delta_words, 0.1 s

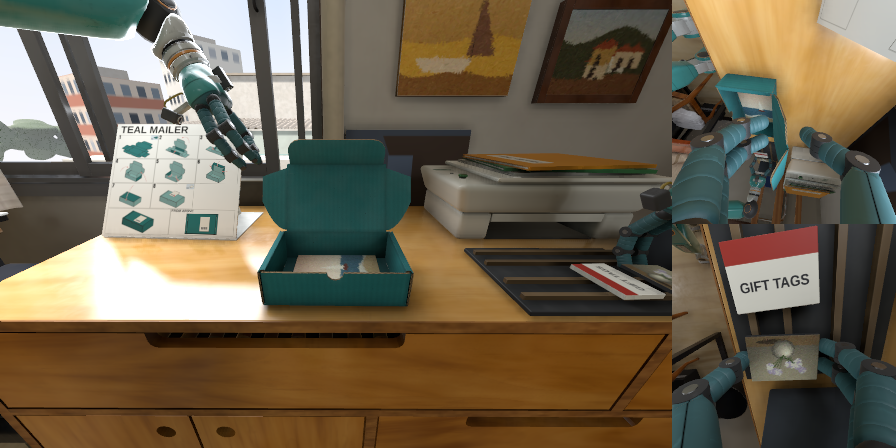R 486 203 283, 1 100 0, 5 0 100, 72, tips 0 -45 146, 12 44 147, -12 43 147. L -149 50 416, 51 85 -10, 1 11 99, 34, tips 0 26 145, 12 -25 147, -12 -25 146. Base. Head 0 23. Camera 228, 0 39 92, 100 0 0

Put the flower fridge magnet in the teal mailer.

R near 2 tipnear 1 close 16t500509499i500490499m500490499 L right 0 tipaway 0 close 1t500501499i500500500m500500500 B500500500 E500499
